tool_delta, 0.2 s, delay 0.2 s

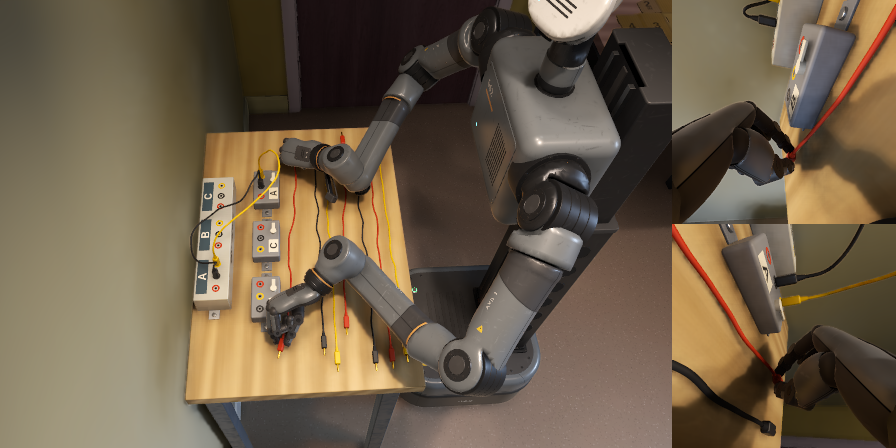R -91 1162 959, -8 73 68, -97 -20 9, 0, tips 15 37 122, 24 58 124, 6 44 67, -13 40 59. L -98 1162 458, -10 73 -68, 97 21 8, 0, tips 14 -36 123, 24 -56 125, 6 -44 66, -13 -40 58. Base. Camera 1187, 1 84 54, 100 -1 0

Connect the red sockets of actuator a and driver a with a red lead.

R478500435508526501501t503505498i499492497m500501497r500501499 L474478434495525495500t505492498i499508497m500499497r500497498 B500500500
